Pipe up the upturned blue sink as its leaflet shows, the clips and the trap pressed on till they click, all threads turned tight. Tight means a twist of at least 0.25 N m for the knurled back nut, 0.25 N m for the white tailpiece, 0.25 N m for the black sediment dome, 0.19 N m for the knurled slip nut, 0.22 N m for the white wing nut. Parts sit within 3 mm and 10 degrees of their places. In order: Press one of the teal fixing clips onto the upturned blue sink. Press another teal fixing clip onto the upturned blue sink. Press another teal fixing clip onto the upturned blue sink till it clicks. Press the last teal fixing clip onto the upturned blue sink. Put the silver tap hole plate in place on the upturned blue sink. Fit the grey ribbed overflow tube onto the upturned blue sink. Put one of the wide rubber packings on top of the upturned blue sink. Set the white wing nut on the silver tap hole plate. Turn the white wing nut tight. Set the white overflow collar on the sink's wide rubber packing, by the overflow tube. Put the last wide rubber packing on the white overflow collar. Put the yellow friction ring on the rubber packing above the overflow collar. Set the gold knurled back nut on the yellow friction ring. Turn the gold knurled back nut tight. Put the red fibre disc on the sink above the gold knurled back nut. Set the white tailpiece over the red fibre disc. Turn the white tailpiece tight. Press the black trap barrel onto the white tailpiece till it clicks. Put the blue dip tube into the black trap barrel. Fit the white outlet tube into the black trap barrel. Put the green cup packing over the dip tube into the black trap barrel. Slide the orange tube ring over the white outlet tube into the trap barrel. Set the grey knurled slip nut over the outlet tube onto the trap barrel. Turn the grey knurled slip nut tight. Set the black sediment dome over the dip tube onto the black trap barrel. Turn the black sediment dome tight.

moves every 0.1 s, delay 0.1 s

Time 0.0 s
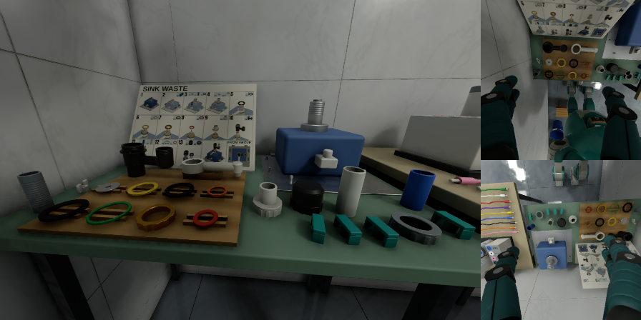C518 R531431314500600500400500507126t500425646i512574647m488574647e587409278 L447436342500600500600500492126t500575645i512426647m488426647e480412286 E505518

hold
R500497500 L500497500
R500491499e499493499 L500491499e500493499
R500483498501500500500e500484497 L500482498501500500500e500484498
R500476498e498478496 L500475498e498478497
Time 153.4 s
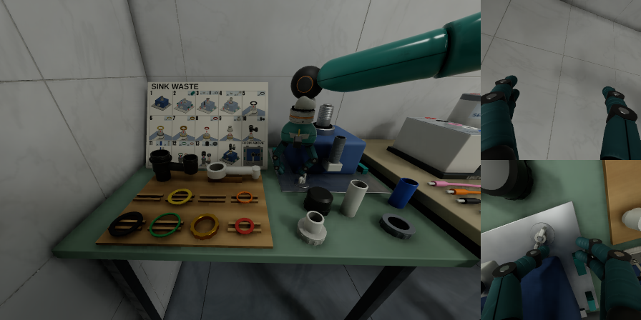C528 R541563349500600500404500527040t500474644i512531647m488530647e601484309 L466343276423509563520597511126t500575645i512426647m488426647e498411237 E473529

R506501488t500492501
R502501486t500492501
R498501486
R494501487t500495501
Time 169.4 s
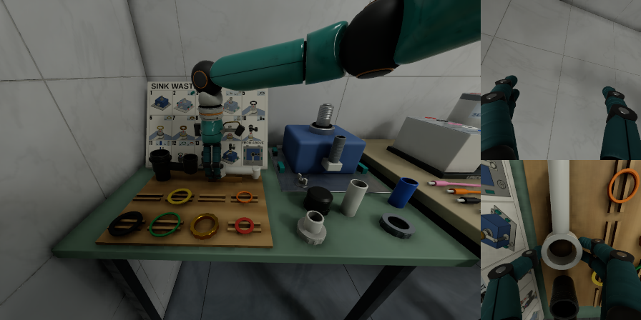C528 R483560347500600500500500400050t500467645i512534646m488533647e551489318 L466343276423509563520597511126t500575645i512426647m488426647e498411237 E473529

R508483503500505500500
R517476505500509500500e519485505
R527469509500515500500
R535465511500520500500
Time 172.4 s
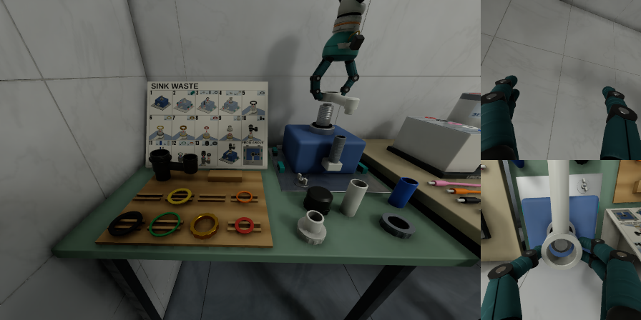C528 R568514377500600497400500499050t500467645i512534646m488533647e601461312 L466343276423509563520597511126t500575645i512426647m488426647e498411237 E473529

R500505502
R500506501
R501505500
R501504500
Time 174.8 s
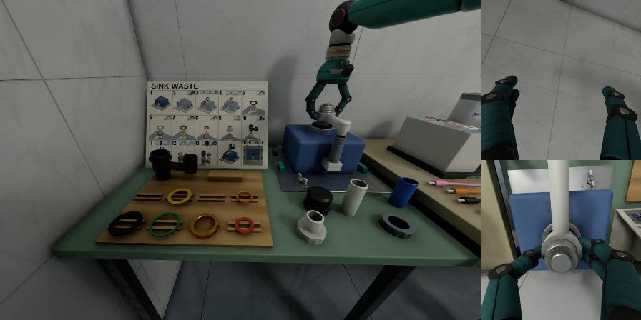C528 R568529377500600495400500499050t500467645i512534646m488533647e600467312 L466343276423509563520597511126t500575645i512426647m488426647e498411237 E473529

R500506500
R500505501
R500505500
R500504500
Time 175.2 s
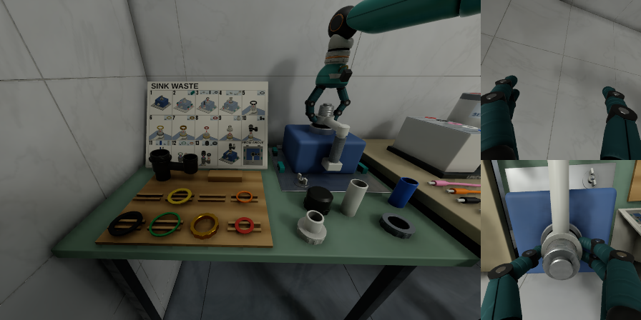C528 R568531377500600495400500499050t500467645i512534646m488533647e600468312 L466343276423509563520597511126t500575645i512426647m488426647e498411237 E473529

hold
hold
R500501500t500519496i500484497m500485497
Rt500508499i500493499m500493499
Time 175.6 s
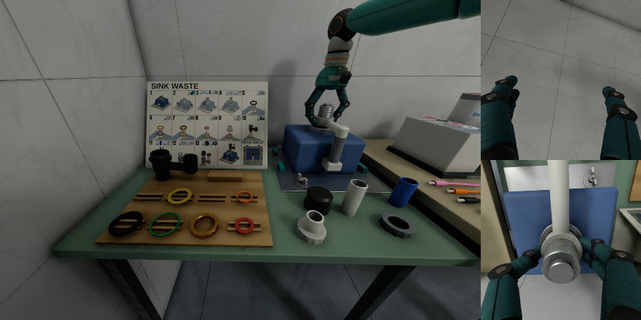C528 R568532377500600496400500499050t500466645i512534646m488533647e600468312 L466343276423509563520597511126t500575645i512426647m488426647e498411237 E473529

Rt500499500i500501500m500501500
Rt500499500i500502500m500502500
R501501500500500499500t500498500i500503500m500503500
Rt500497500i500504500m500504500
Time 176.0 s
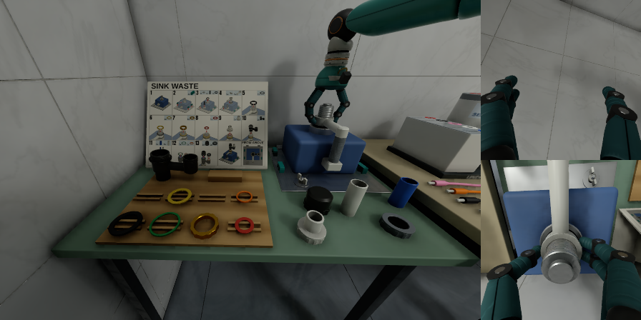C528 R568532377501600495400501499055t500464645i512536646m488535647e600468312 L466343276423509563520597511126t500575645i512426647m488426647e498411237 E473529

Rt500494500i500506500m500506500
Ri500504500
Rm500503500
hold
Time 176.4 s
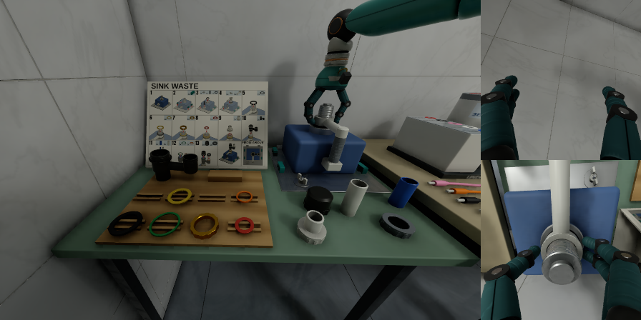C528 R568532377501600496400501499065t500458645i512541646m488541647e600468312 L466343276423509563520597511126t500575645i512426647m488426647e498411237 E473529

hold
R500495501
R500488500
R499478499
R498470496t500499500i500501500m500501500
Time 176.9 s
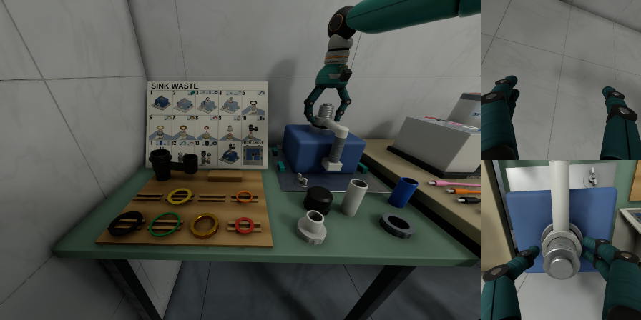C528 R568528377501600495400501499065t500458645i512541646m488541647e600466312 L466343276423509563520597511126t500575645i512426647m488426647e498411237 E473529

R493471488500502500500
R487479479500505500500
R480492468500508500500
R473505460500510500500
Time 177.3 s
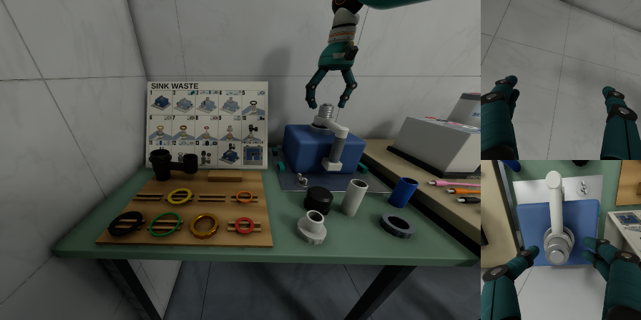C528 R564518370501600496400501504067t500457645i512541646m488541647e605461309 L466343276423509563520597511126t500575645i512426647m488426647e498411237 E473529

R466513459500510500500e508496494
R460516462500511500500
R454517468501511500500
R449519472500511500500
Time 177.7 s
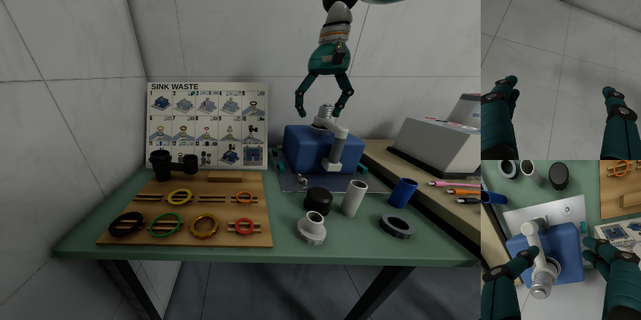C528 R548523353501600497402501520067t500457645i512541646m488541647e606463309 L466343276423509563520597511126t500575645i512426647m488426647e498411237 E473529

R447517476500512500500
R447517477500512500500
R446517477501511500500
R446517477501511500500
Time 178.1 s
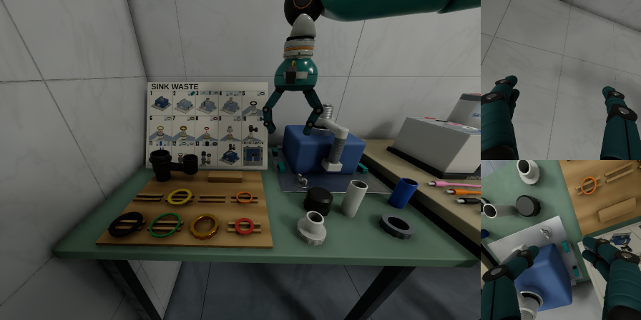C528 R525531342501600497407502536067t500457645i512541646m488541647e592472316 L466343276423509563520597511126t500575645i512426647m488426647e498411237 E473529

R447517477501511500500e460517513
R447518476501511501500e457516510
R446517477501511501500
R446516477501512501500
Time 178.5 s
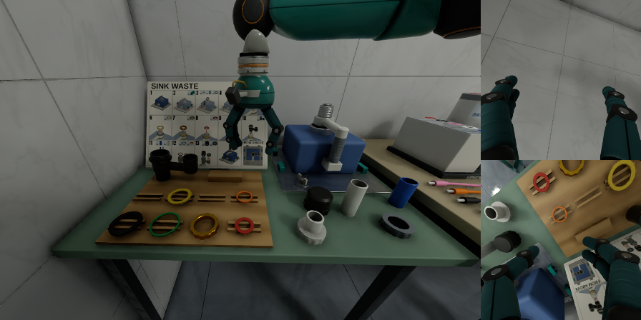C528 R502538331500600498414501551067t500457645i512541646m488541647e573479320 L466343276423509563520597511126t500575645i512426647m488426647e498411237 E473529

R446518476501512500500
R447518477501511500500
R446517477501511501500
R447517477501511501500
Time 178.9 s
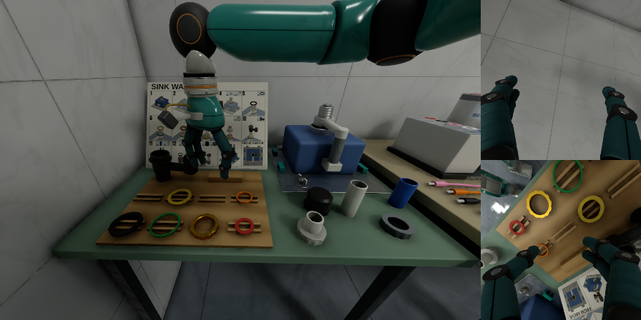C528 R479546321501600499424501565067t500457645i512541646m488541647e551487318 L466343276423509563520597511126t500575645i512426647m488426647e498411237 E473529

R447517476501511501500e447510486
R447517477501511501500e447507483
R451516479501510501500
R456514481501509500500
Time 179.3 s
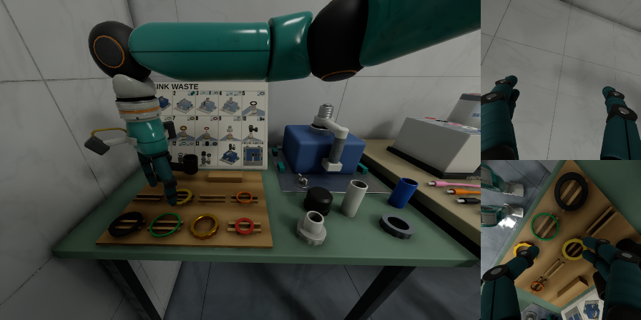C528 R455554310500600500436500577067t500457645i512541646m488541647e528491310 L466343276423509563520597511126t500575645i512426647m488426647e498411237 E473529

R467510486501507501500
R479506490500504501500
R490503495
hold
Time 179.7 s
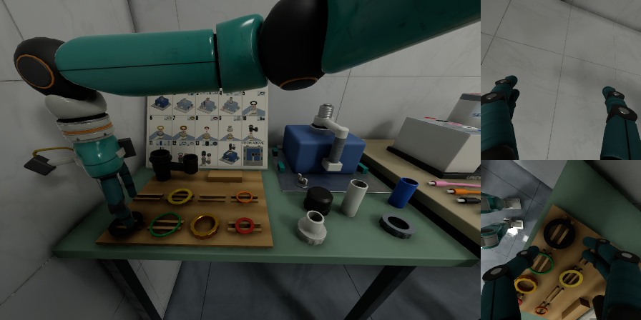C528 R443557304500600500443500582067t500457645i512541646m488541647e518492304 L466343276423509563520597511126t500575645i512426647m488426647e498411237 E473529

hold
hold
hold
R500501500
R500503500501501500500
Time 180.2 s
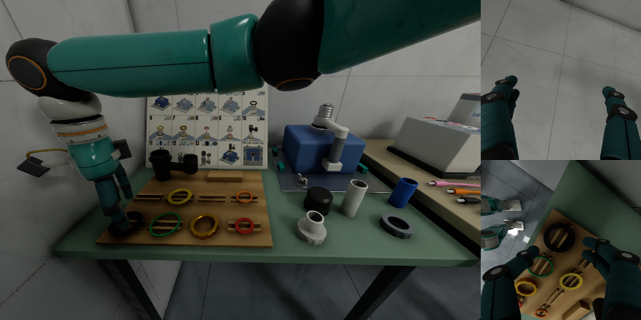C528 R443558304500600500443500582067t500457645i512541646m488541647e518492304 L466343276423509563520597511126t500575645i512426647m488426647e498411237 E473529

R499505499
R499506498500500500500
R499506498
R499505498
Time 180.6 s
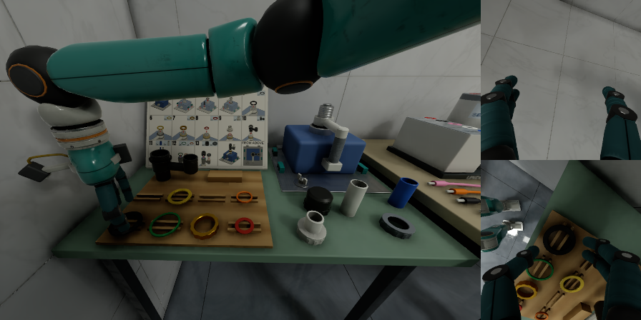C528 R442560303500600501444499583067t500457645i512541646m488541647e517493303 L466343276423509563520597511126t500575645i512426647m488426647e498411237 E473529

R499505498
R500506498
R500506499
R500505500
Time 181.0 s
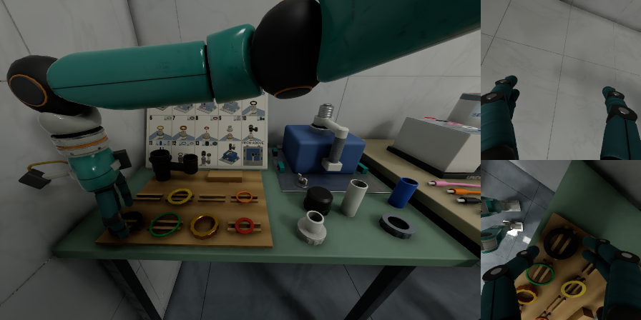C528 R442562303500600501444499583067t500457645i512541646m488541647e517494302 L466343276423509563520597511126t500575645i512426647m488426647e498411237 E473529

R500505500
R500506500
R500506500
R500506500
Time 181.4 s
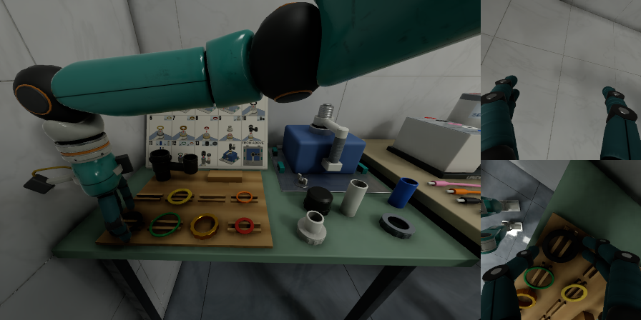C528 R442565303500600501444499583067t500457645i512541646m488541647e517496301 L466343276423509563520597511126t500575645i512426647m488426647e498411237 E473529

R500505500
R500505500
R500505500
R500500500
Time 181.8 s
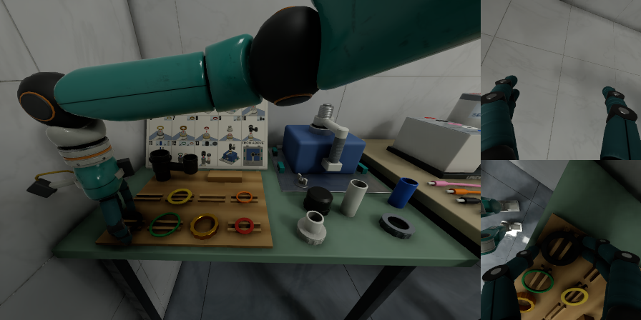C528 R442566303500600501444499583067t500457645i512541646m488541646e516496301 L467343276423509563520597511126t500575645i512426647m488426647e498411237 E473529

hold
R500500500
hold
hold
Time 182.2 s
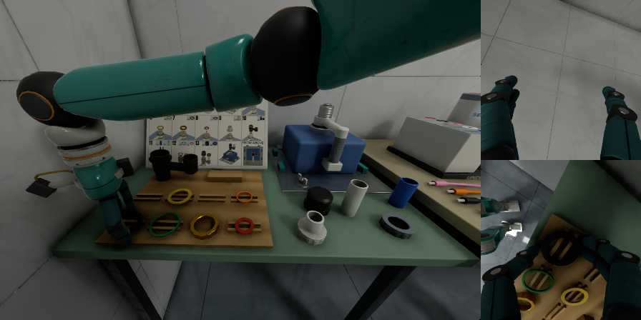C528 R442566303500600501444499583067t500457645i512541646m488541647e516496301 L466343276423509563520597511126t500575645i512426647m488426647e498411237 E473529

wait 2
Rt500504500i500496500m500496500
Rt500505500i500495500m500495500
R500501500t500505500i500495500m500495500
Rt500505500i500495500m500495500
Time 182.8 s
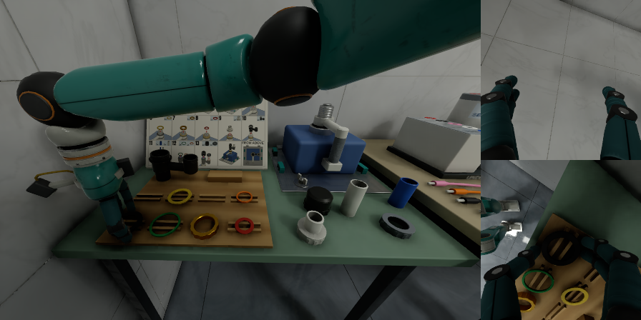C528 R442566303500600501444499583060t500461645i512538646m488537647e516496301 L466343276423509563520597511126t500575645i512426647m488426647e498411237 E473529

Rt500505500i500495500m500495500
Rt500505500i500495500m500495500
Rt500501500i500495500m500499500
Rt500501500i500499500
Rt500504500i500499500m500498500
R500501500
Ri500498500m500497500
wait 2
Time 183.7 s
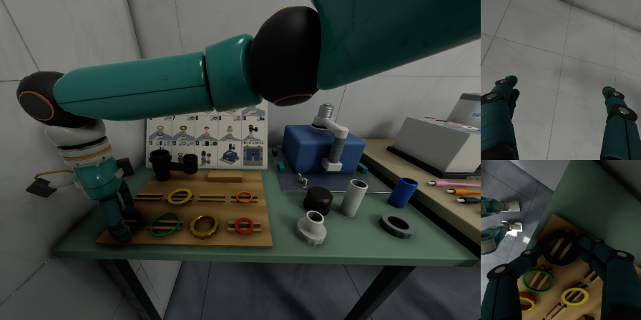C528 R442566303500600501444499583053t500464646i512534647m488533647e516496301 L466343276423509563520597511126t500575645i512426647m488426647e498411237 E473529

R501497501
R503492502t500504499m500497499
R511484506
R521478511500501500500t500504499i500497499
R534474519
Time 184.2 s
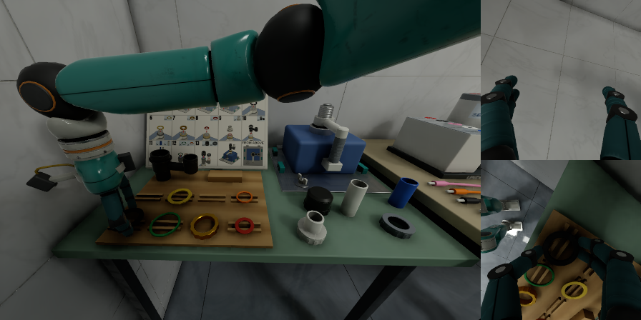C528 R446561304500600501444499583051t500465645i512533647m488533646e522494306 L466343276423509563520597511126t500575645i512426647m488426647e498411237 E473529

R543472524500501500500
R548471527
R549471527500501500500e549483521
R550472527
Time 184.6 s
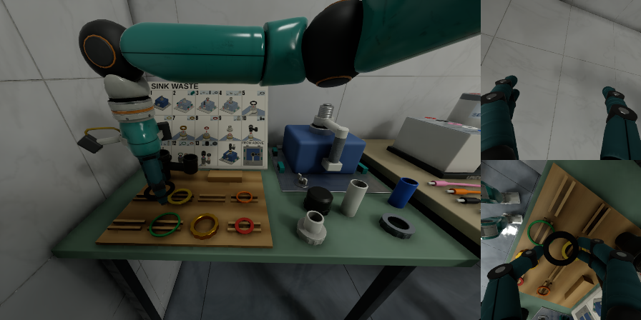C528 R464549315499600502445498583050t500466645i512532646m488533646e543489316 L466343276423509563520597511126t500575645i512426647m488426647e498411237 E473529

R550472527499501499500
R550473527499501499500
R549472528
R549473527499501500500
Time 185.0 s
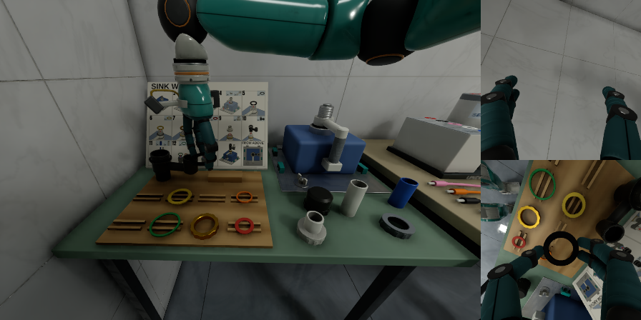C528 R486536328499600501446498584050t500466645i512532646m488532646e564481320 L466343276423509563520597511126t500575645i512426647m488426647e498411237 E473529

R551474528499502499500
R552477529e543479496
R552480529500501500500e541479493
R553483530500501500500
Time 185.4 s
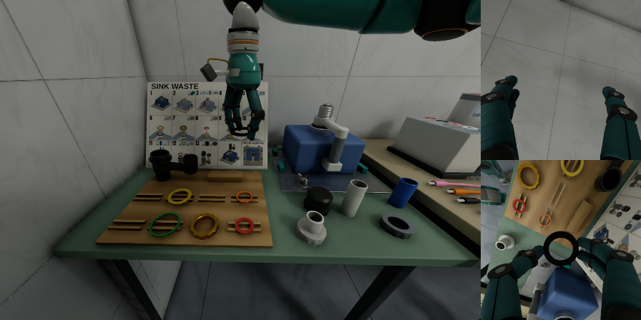C528 R508526341500600501448499585049t500466645i512532646m488532646e583473319 L466343276423509563520597511126t500575645i512426647m488426647e498411237 E473529

R554486530
R554487529500501499500
R554486530
R554487530500501500500
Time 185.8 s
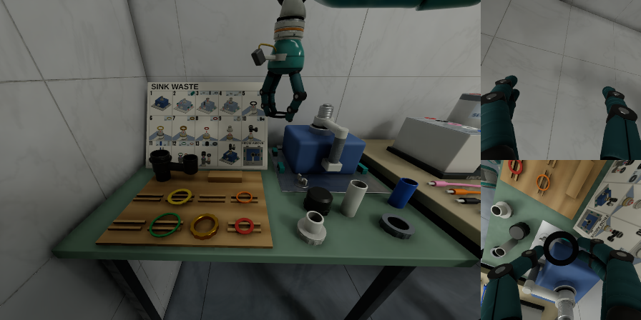C528 R532519354500600501449499586049t500466645i512532646m488532646e597467314 L466343276423509563520597511126t500575645i512426647m488426647e498411237 E473529

R554487530500502500500
R554487530
R551489529
R542495524
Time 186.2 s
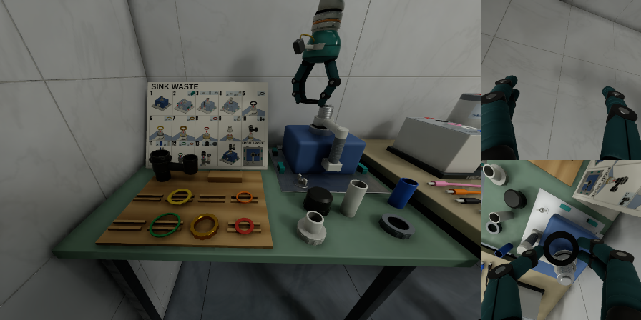C528 R555514368499600501450499587049t500466645i512532646m488532646e604463310 L466343276423509563520597511126t500575645i512426647m488426647e498411237 E473529

R534501518500501500500e505495496
R520506511
R509507506
R503505502
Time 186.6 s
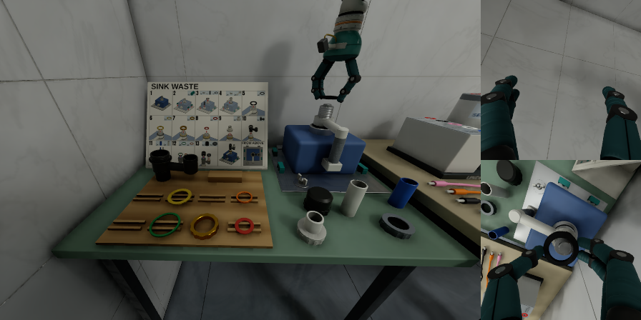C528 R567515375499600500451499587049t500466645i512532646m488532646e605462309 L467343276423509563520597511126t500575645i512426647m488426647e498411237 E473529

R501502500501500499500
R500500500
hold
hold
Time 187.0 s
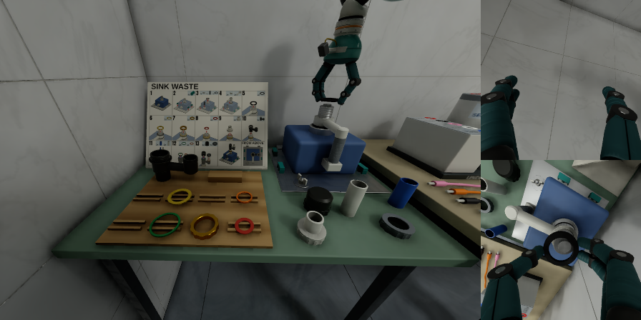C528 R568515375500600501451499587049t500466645i512532646m488532646e605462309 L466343276423509563520597511126t500575645i512426647m488426647e498411237 E473529

hold
R499501501
R499503502
R500505503499500500500
R500505503
R499504504
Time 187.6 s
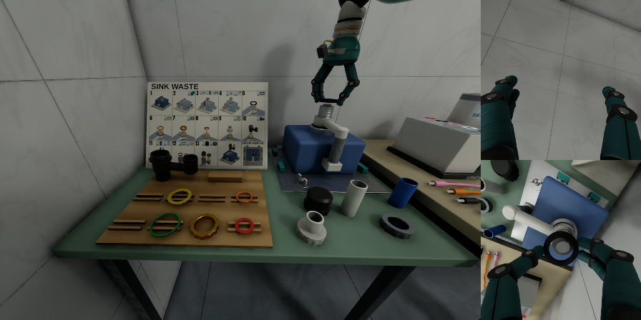C528 R568517376500600500451500587049t500466645i512532646m488532646e604463310 L466343276423509563520597511126t500575645i512426647m488426647e498411237 E473529

R499504503
R500505501
R500506500
R500505500
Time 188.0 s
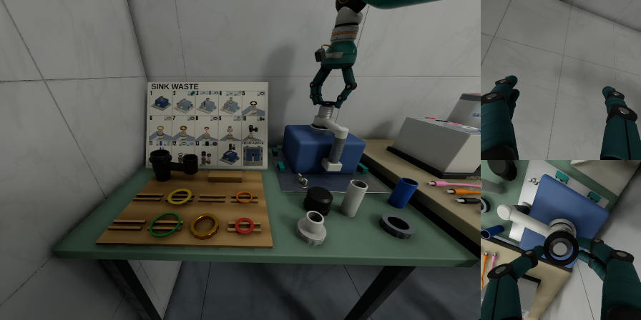C528 R568519377500600500451500587049t500466645i512532646m488532646e603464310 L466343276423509563520597511126t500575645i512426647m488426647e498411237 E473529

R500505500
R500505500
R500506500
R500500500
